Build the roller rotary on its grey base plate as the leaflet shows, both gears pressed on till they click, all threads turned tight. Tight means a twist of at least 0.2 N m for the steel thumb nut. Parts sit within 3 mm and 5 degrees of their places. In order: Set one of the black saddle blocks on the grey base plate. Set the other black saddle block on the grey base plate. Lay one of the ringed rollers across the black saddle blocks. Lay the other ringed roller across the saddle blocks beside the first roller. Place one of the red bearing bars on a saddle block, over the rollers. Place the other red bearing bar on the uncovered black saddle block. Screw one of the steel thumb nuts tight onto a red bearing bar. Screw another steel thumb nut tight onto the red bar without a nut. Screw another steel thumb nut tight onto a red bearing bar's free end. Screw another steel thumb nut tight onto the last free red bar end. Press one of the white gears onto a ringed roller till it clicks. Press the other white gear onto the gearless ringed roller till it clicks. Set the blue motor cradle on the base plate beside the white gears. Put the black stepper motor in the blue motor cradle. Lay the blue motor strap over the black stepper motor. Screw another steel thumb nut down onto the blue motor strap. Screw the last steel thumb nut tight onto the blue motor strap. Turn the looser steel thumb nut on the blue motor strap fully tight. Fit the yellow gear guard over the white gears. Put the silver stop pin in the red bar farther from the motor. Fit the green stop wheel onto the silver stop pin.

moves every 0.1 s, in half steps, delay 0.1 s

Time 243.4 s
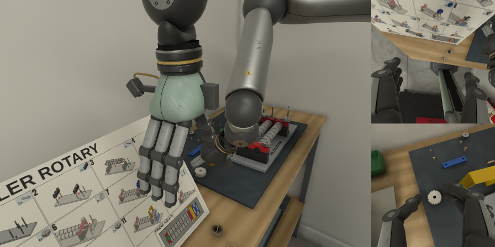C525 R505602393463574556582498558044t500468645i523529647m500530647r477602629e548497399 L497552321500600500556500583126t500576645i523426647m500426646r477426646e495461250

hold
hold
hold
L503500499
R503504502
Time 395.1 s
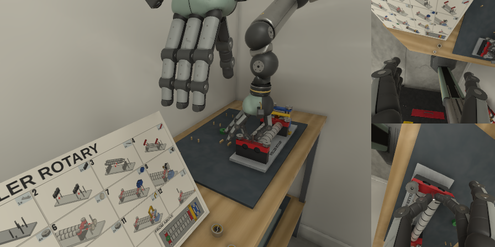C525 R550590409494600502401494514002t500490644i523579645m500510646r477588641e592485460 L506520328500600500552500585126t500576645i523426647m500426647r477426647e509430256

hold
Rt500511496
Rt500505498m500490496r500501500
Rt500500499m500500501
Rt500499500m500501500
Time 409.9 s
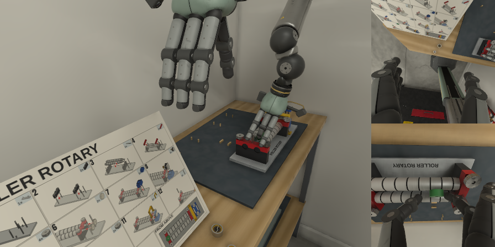C525 R562591421479597512445498416045t500468645i523600632m500530647r477602629e604479468 L506520328500600500552500585126t500576645i523426647m500426647r477426647e509430256

R493498500474500473500t500501500i500503497m500498500r500500499e496482500
R492498502467500461500i500504496m500501501r500501499
R489500503464498459500i500504496
R490504501465498462500
R492504498471498471500m500501500
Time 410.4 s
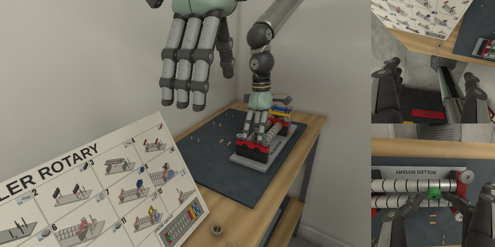C525 R559592421511598483445492417041t500470645i523599632m500528647r477603629e600477466 L506520328500600500552500585126t500576645i523426647m500426647r477426647e509430256

R497504498482498480500
hold
hold
R504498498500500500500
hold
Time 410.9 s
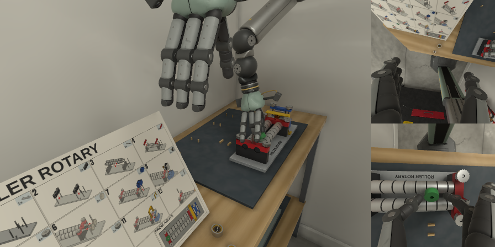C525 R559592421520595475445490417042t500470645i523599632m500529647r477603629e597479464 L506520328500600500552500585126t500576645i523426647m500426647r477426647e509430256

R502500501
R503504502500502500500
R505508503t500501500i500504497m500498500
Rt500504501m500495500
Rm500495500
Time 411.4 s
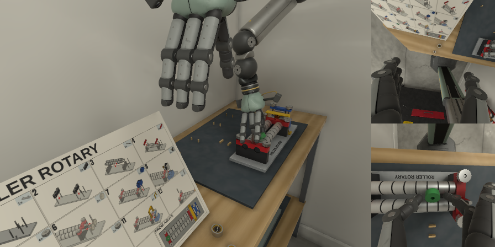C525 R559593421520595475444490418039t500470645i523601631m500527647r477603629e597480464 L506520328500600500552500585126t500576645i523426647m500426647r477426647e509430256

Rt500505500m500495500
Rt500506500m500495500
Rt500502500m500499500
Rt500505499i500498501m500494498r500498502
Rt500508497i500495504m500488496r500494505
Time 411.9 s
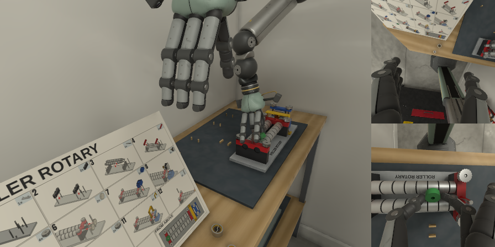C525 R559593421520595475444490417030t500475645i523603629m500522647r477603629e597480464 L506520328500600500552500585126t500576645i523426647m500426647r477426647e509430256

R503498499t500507498i500494505m500490497
R503486499t500505499i500494505m500494499r500494505
R501470498i500494505r500494505
R500448496507502511500i500493505r500494505e517462515
R500434488517500522500i500493504m500493498r500494504
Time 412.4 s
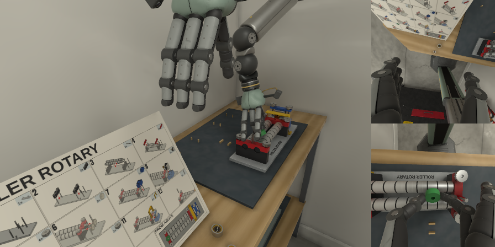C525 R559589421519595475444490418026t500477645i523594636m500520646r477595636e598478465 L506520328500600500552500585126t500576645i523426647m500426647r477426647e509430256

R491434476529500537500i500494504r500497502
R482442461537500546500i500494503m500492498
R475468449537500546500i500495503r500497501
R467496447533500541500t500506498i500494503m500491497r500496502
R474516458525500529500t500507498i500495503m500489497r500495503
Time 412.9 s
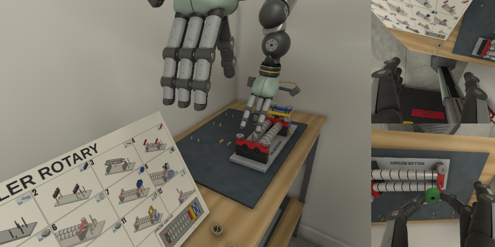C525 R554577412484599504447495415026t500476645i523585641m500520646r477589640e599469466 L507520328500600500552500585126t500576645i523426647m500426647r477426647e509430256

R486524477515500518500t500508498i500495503m500488496r500493504e455520470
R498518492t500505499i500496502m500493498r500493504e482514484
Rt500504499i500499500m500494498r500497502
Ri500502499
Ri500504498r500502499
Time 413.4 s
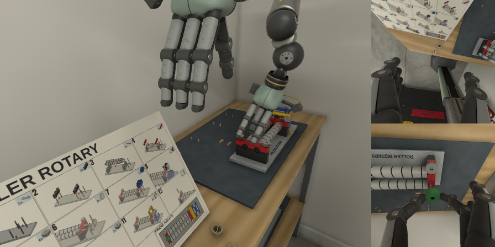C525 R550580408473595513447497415026t500476645i523580644m500520646r477582644e588474459 L506520328500600500552499585126t500576645i523426647m500426647r477426647e509430256

R502500501
R499504502i500502499r500502498
R501508503499498497500
R503508502
R503506502
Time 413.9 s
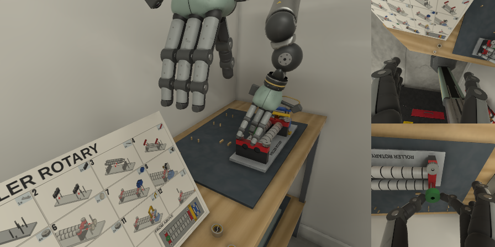C525 R550582409474596513448497415026t500476645i523583643m500520646r477584642e589474459 L506520328500600500552499585126t500576645i523426647m500426647r477426647e509430256

R503506499
R503506499
R503506499
R503508499
R503510499
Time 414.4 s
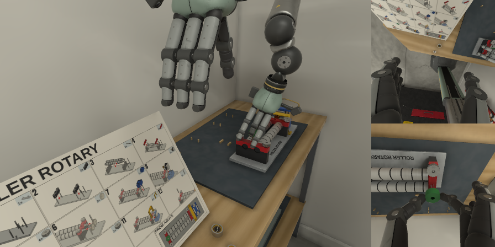C525 R550584409474596513448497415026t500476645i523583643m500520646r477584642e589476459 L506520328500600500552499585126t500576645i523426647m500426647r477426647e509430256

R503510499
R502510501
R502510501
R503510499
R503510499
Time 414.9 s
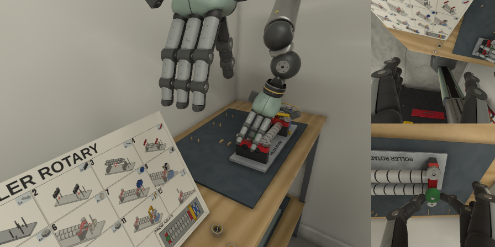C525 R550587409474596513448497415026t500476645i523583643m500520646r477584642e589478459 L506520328500600500552500585126t500576645i523426647m500426647r477426647e509430256

R504510500
R504510500
R503510499
R502510501
R502510501
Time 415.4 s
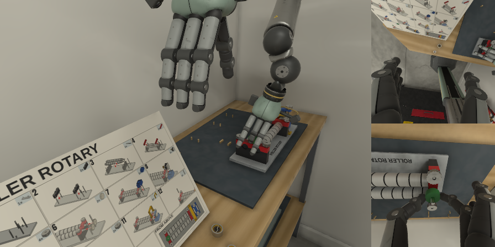C525 R550590409474596513448497415026t500476645i523583643m500520646r477584642e589481459 L506520328500600500552499585126t500576645i523426647m500426647r477426647e509430256

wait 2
Rt500505498m500492497r500499501
Rt500504499i500499501m500493498r500497502
Rt500505499i500498501m500492498
Rt500503499i500499500m500495499r500499501
Rt500501500m500498500r500501499
Rt500499500i500502499m500500499r500502499
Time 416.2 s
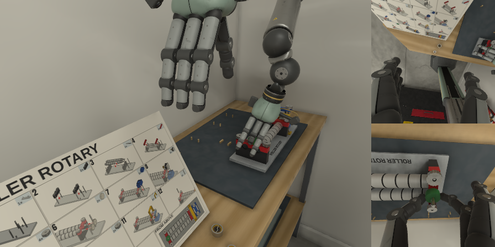C525 R550591409474596513448497415026t500477645i523582643m500521646r477583643e590481459 L506520328500600500552499585126t500576645i523426647m500426647r477426647e509430256

Rm500501500
R503500499t500499500
Rt500499500m500501500
Rt500497500m500503500
Rt500493500i500506497m500507500r500506496
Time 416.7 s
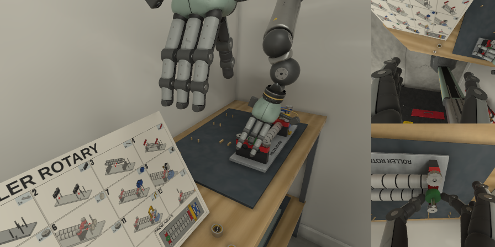C525 R550591409474596513448497415030t500475645i523584642m500523646r477584642e589481459 L506520328500600500552500585126t500576645i523426647m500426647r477426647e509430256

Rt500493500i500512492m500508500r500512492
Ri500513491r500513491
Ri500511492r500511492
Rt500498500i500508494r500508494
Ri500505496
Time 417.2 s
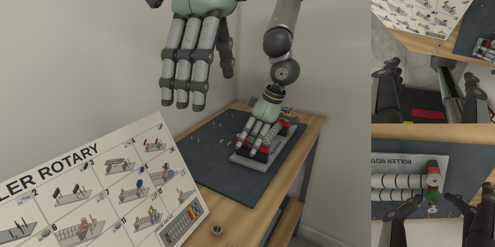C525 R550591409474596513448497415045t500468645i523600632m500530646r477599632e589481459 L506520328500600500552500585126t500576645i523426647m500426647r477426647e509430256

Rr500503497
Ri500502498
Rr500501499
hold
R503496499t500498500m500502500
R503486499t500495500m500505500
R503472499e495476501
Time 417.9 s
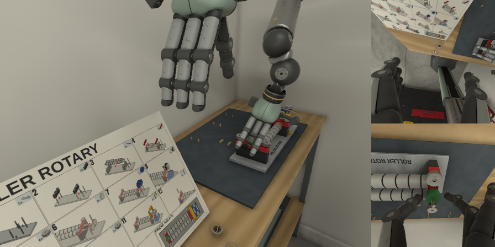C525 R550591409474596513448497415047t500467645i523603629m500531646r477603629e589481459 L506520328500600500552500585126t500576645i523426647m500426647r477426647e509430256

R502450501
R502430501
R502412501
R503404499e501434505
R503420499e502440501
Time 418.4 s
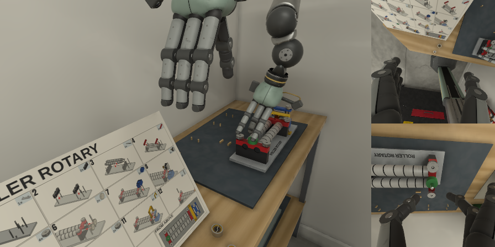C525 R550576409473596513448497414055t500463645i523603629m500535646r477602629e590471460 L506520328500600500552500585126t500576645i523426647m500426647r477426647e509430256

R502444501e503454499
R502472501e502482501
Re500496500
hold
hold
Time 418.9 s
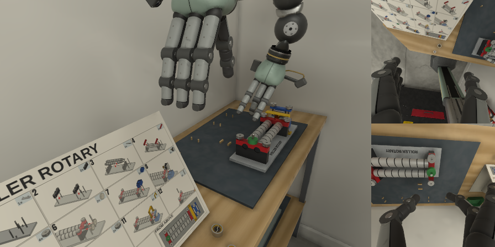C525 R550564409474596513448497415055t500463645i523603629m500535646r477602629e590461460 L506521328500600500552499585126t500576645i523426647m500426647r477426647e509430256

hold
hold
hold
hold
hold
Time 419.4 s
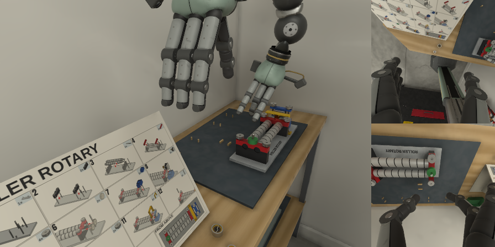C525 R550564409474596513448497415055t500463645i523603629m500535646r477602629e590461460 L506520328500600500552500585126t500576645i523426647m500426647r477426647e509430256

hold
hold
hold
hold
hold
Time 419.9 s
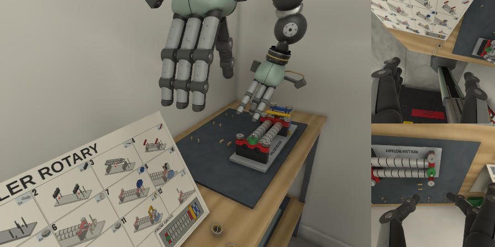C525 R550564409474596513448497415055t500463645i523603629m500535646r477602629e590461460 L506520328500600500552499585126t500576645i523426647m500426647r477426647e509430256

done
